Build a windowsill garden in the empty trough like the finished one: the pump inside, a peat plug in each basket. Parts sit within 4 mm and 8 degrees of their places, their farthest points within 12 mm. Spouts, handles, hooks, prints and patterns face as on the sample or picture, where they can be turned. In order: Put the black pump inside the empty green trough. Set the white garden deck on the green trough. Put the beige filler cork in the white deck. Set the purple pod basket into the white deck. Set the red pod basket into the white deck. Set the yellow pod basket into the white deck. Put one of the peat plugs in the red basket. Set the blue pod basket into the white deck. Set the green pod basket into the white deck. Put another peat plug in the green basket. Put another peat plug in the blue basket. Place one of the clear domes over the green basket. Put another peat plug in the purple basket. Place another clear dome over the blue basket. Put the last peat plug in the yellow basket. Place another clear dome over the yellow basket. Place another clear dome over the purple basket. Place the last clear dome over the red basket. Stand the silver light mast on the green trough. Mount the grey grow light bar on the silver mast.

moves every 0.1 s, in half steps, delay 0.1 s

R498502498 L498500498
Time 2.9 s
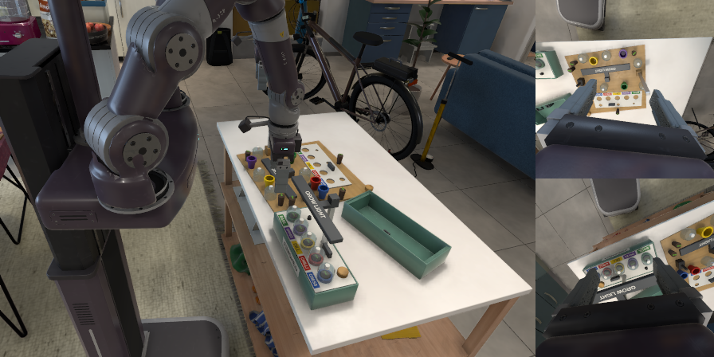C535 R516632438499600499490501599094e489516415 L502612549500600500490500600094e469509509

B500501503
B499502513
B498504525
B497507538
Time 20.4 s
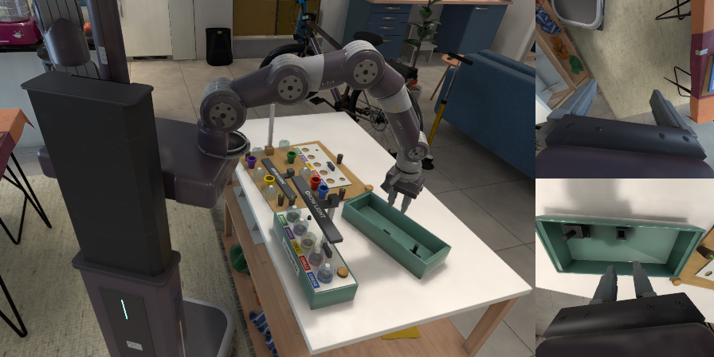C535 R606669467509599511419501558030e555561458 L337627551500600500402500521094e364525507

R450502622500456502500
R450502624500454502500
R452502624502452502500
R452502622502454502500
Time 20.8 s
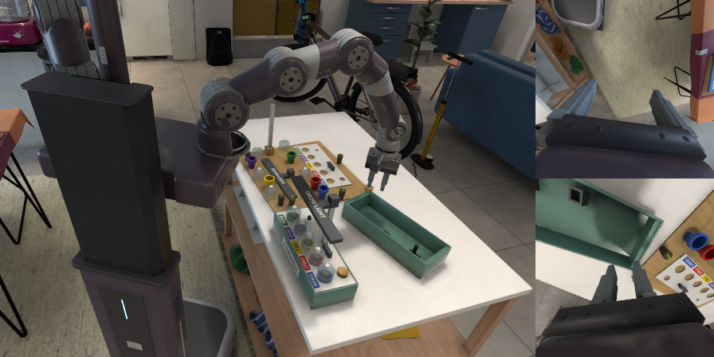C535 R596669493504599512404500529030e551560473 L337627551500600500402500521094e364525507

R452502620504456500500
R450504622504456500500
R452504622504458502500
R452508622504460502500
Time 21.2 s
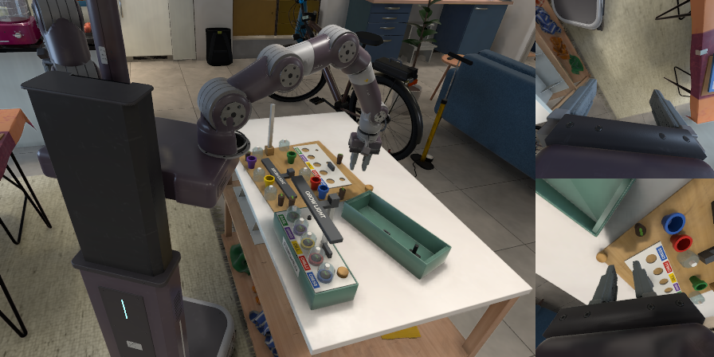C535 R586669518499599513400500497030e545563488 L337627551500600500402500521094e364525507

R452516620504462500500
R456526610506468500500
R463538590506476500500
R475544561504482500500
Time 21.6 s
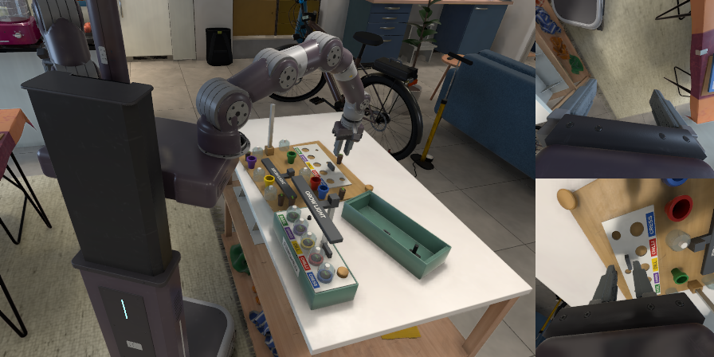C535 R577673542495599515404499472030e540574500 L337627551500600500402500521094e364524507

R488544529
R498534508
R500518500
hold
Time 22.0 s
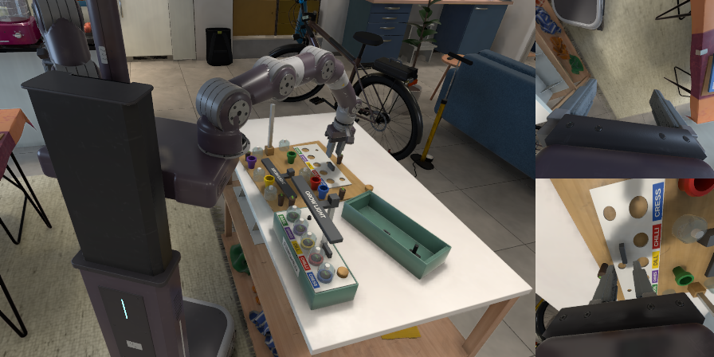C535 R575681548494599515406499466030e539581503 L337627551500600500402500521094e364524507

hold
R500514500
R502528502
R500538500
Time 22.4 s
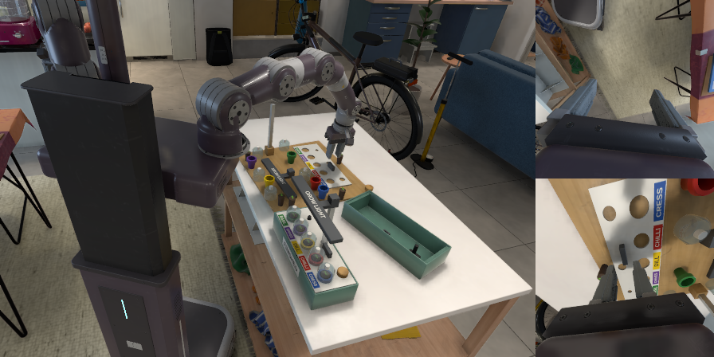C535 R575683549494599515406499466030e539584503 L337627551500600500402500521094e364524507

R500540500
R500540498
R500538498
R500530498
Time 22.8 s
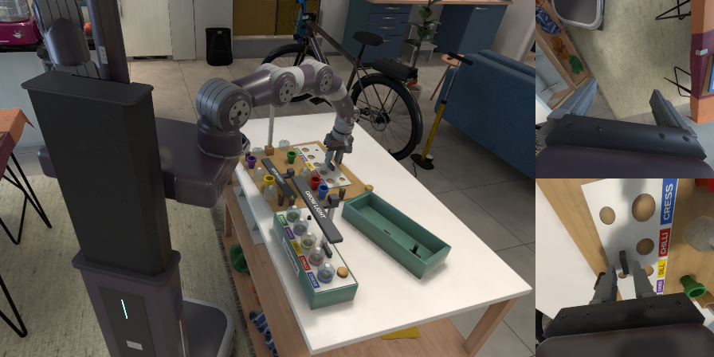C535 R575691549494599515406499466030e540592503 L337627551500600500402500521094e364524507

R500520498
hold
hold
R498502500
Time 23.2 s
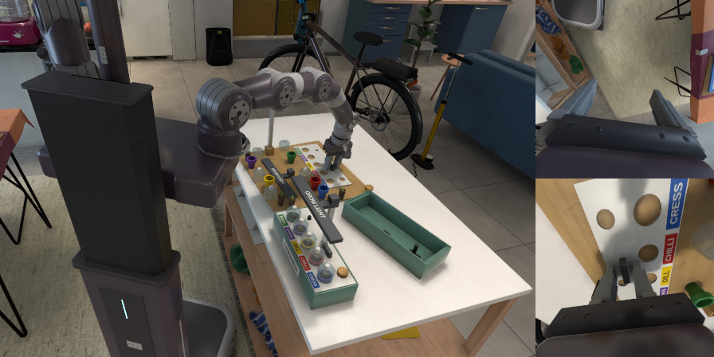C535 R575694549494599516406499466030e539595503 L337627551500600500402500521094e364524507

R498502500
R500502498500498500470
R500500498
hold
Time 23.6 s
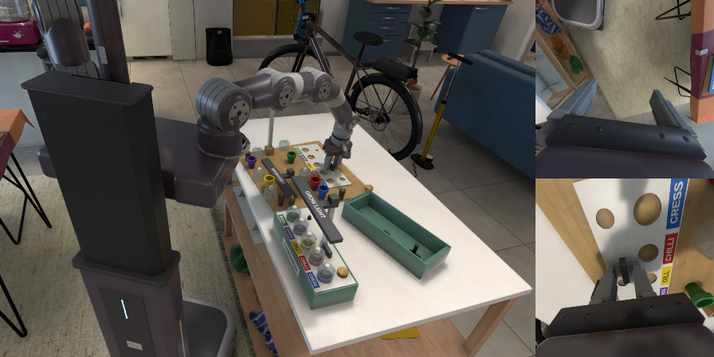C535 R575695549494599515406499466010e539595503 L337627551500600500402500521094e364524507

hold
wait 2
R500498498
R500482498
R500462498
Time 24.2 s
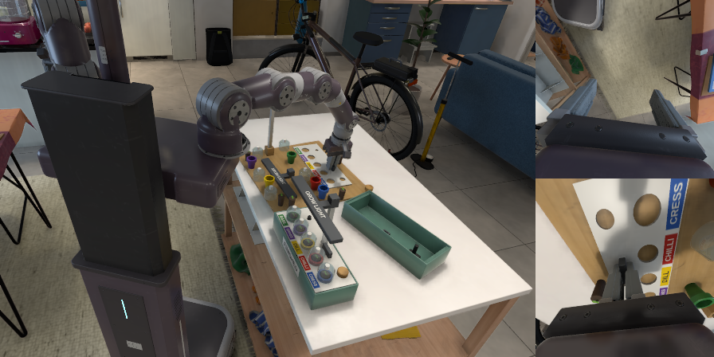C535 R575693549494599515406500466010e539593503 L337627551500600500402500521094e364524507

R503434488
R505414472
R513412445
R520426419500504502500
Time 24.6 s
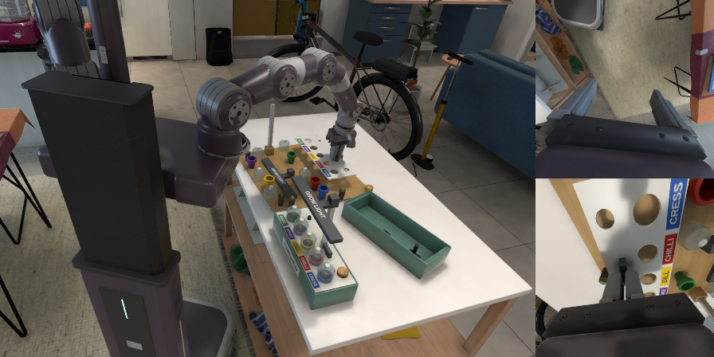C535 R577677543494599516406500465010e541575499 L337627551500600500402500521094e364524507

R527446403500518502500
R529466399500534502500
R527482409500552500500
R524490421500566500500
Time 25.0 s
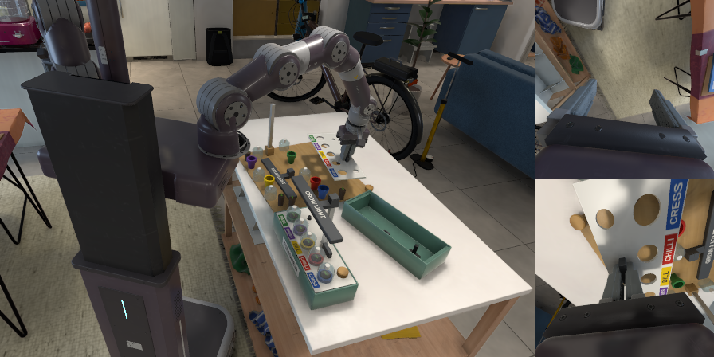C535 R582669524498598517401500488010e544562488 L337627551500600500402500521094e364525507

R520496431500574502500
R519498437500576502500
R519498439500574500500
R519498443500572500500
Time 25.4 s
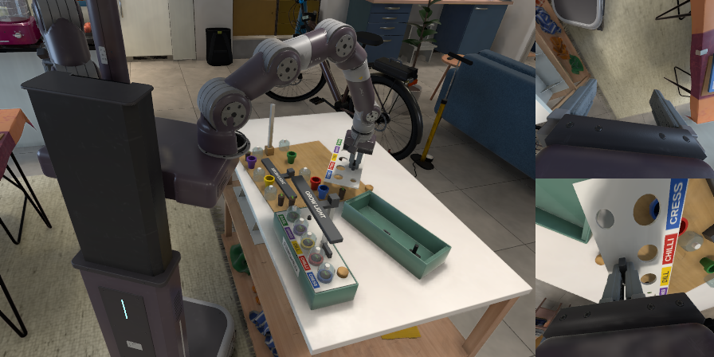C535 R587668510507598516409500542010e545557481 L337627551500600500402500521094e364525507

R517500443500574500500
R515500445500574500500
R513500445500574500500
R515500447500572500500
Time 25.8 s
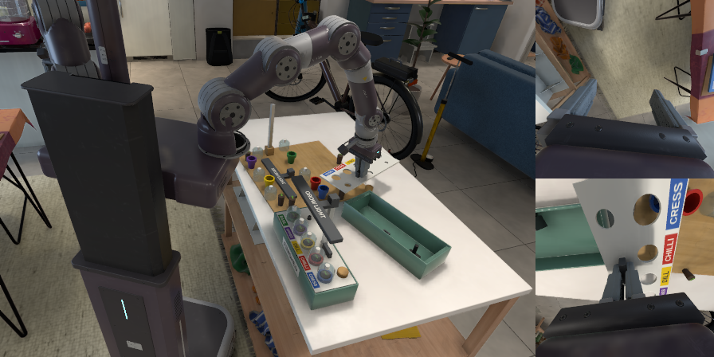C535 R590668499514599509445500583010e546555477 L337627551500600500402500521094e364525507

R515502445500574500500
R515502445500574500500
R515502445500572500500
R515500445500572500500
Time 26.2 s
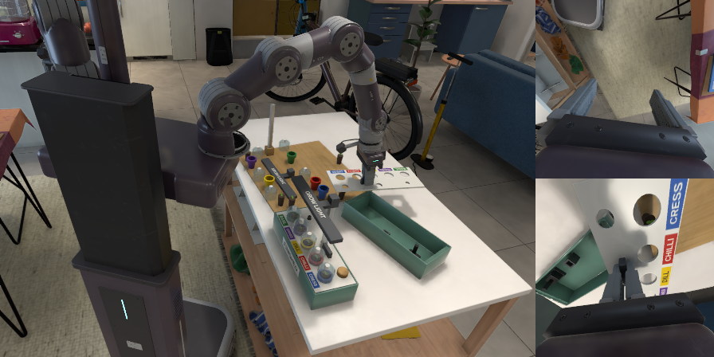C535 R594668487517599500497501600010e548555473 L337627551500600500402500521094e364525507

R513502441500574500500
R513502439500574498500
R515504435500574498500
R515506433500572500500
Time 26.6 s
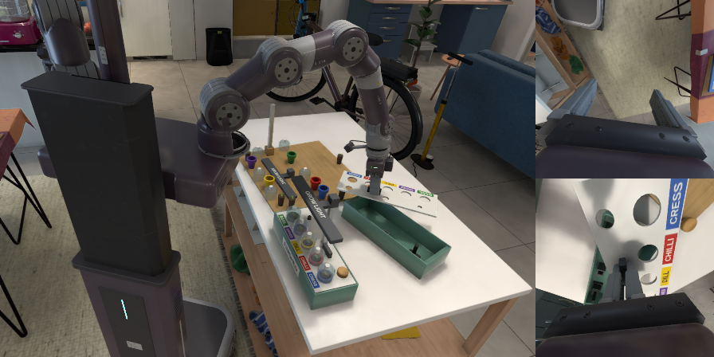C535 R597669474514599491550501587010e550556468 L337627551500600500402500521094e364525507

R515512435500566500500
R515516441498554500500
R508524460498534500500
R503528482500516498500
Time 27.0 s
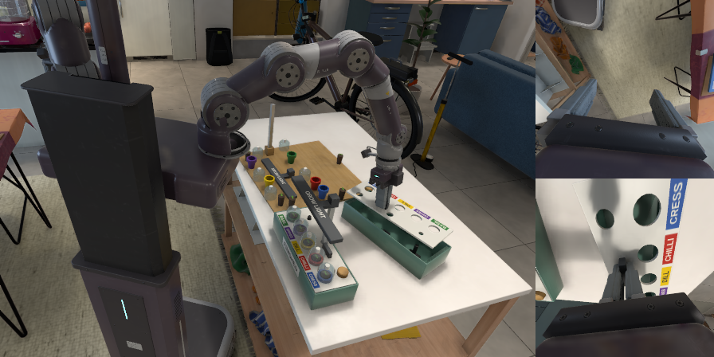C535 R600673462509599485580502560010e553561463 L337627551500600500402500521094e364525507

R500520494
hold
hold
hold
R498510500498500502500
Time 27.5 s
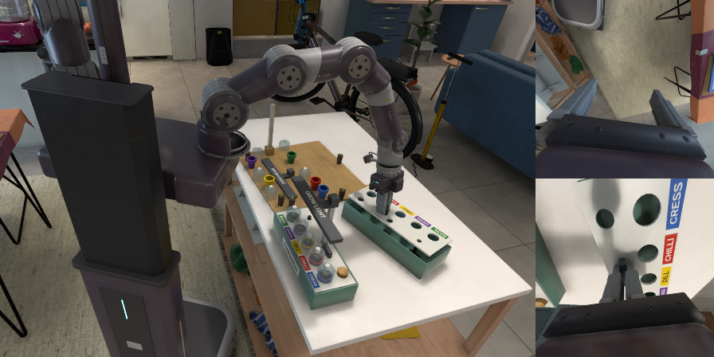C535 R600675462509599486581501559010e554563463 L337627551500600500402500521094e364525507

R496522500498500504500
R498528500
R500528498
R500522498500500500500
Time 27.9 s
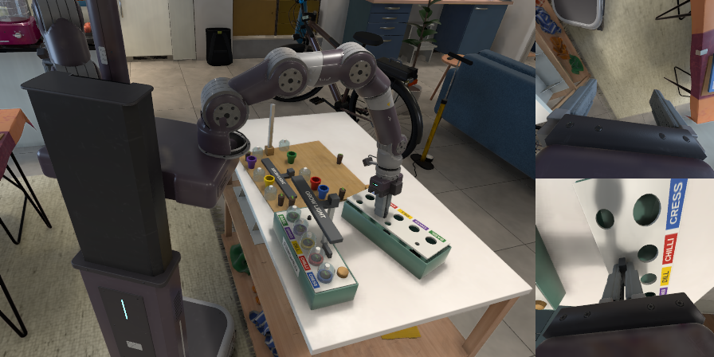C535 R600679462507599485581503559010e555568463 L337627551500600500402500521094e364525507

R496516498
R494514498
hold
hold
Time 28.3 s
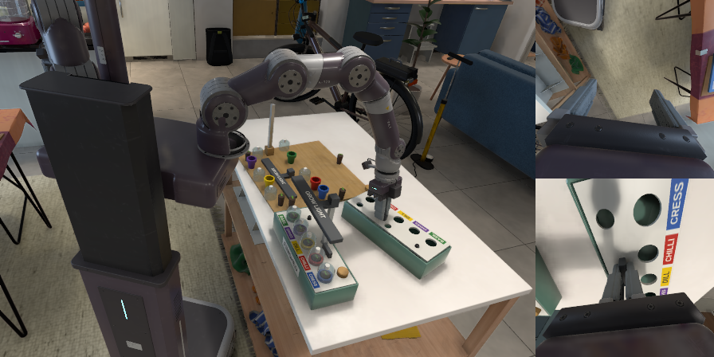C535 R600681463510599486581500559011e556569463 L336627551500600500402500521094e364525507

hold
R494510496
R492508494
R492508492
R492510492
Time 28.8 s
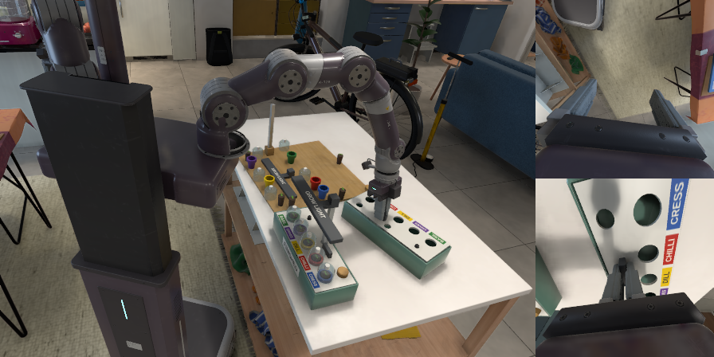C535 R600681462509599486581501559011e555568463 L337627551500600500402500521094e364525507

hold
hold
hold
hold
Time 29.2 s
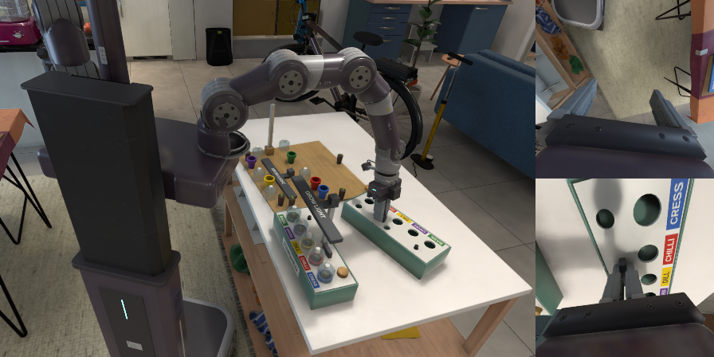C535 R599682462508599485581502559011e556569463 L337627551500600500402500521094e364525507

R496502498
R496502496
R496502496
R494504496
hold
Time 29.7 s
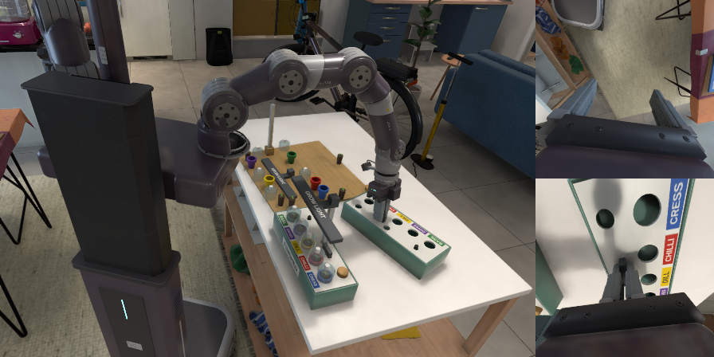C535 R599682461508599485581502559011e556569462 L337627551500600500402500521094e364525507

hold
hold
R500500498500500500500
hold
hold
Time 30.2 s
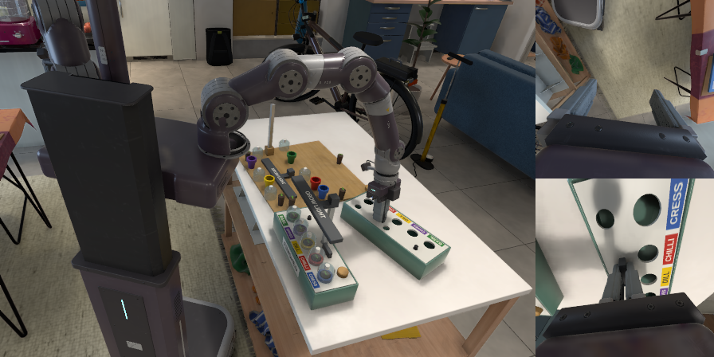C535 R599682461508599486581502559011e556569462 L337627551500600500402500521094e364525507

R498500500
R498502500500500500519
hold
hold
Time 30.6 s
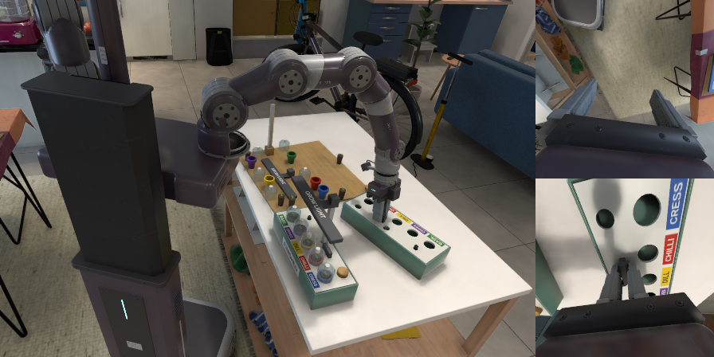C535 R599682461508599486581502559030e556569462 L337627551500600500402500521094e364525507

hold
hold
R498492498498500502500
R498478498
R492468508500502502500
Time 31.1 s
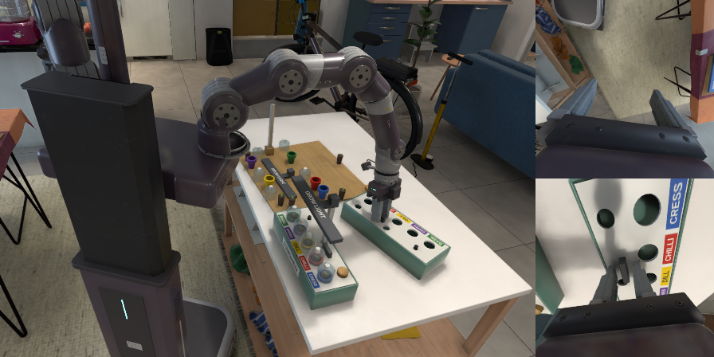C535 R599680461507599485581503559030e555567463 L337627551500600500402500521094e364525507

R485466521504504502500
R475472551508512504500
R466482580514520509500
R469490603519526511500
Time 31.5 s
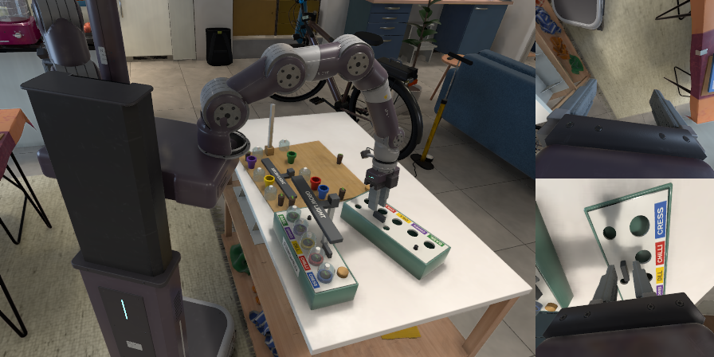C535 R594674472503599489585503552030e552562467 L337627551500600500402500521094e364525507

R478496611522532509500
R496500614524534509500
R512502613526534507500
R532506610528532505500
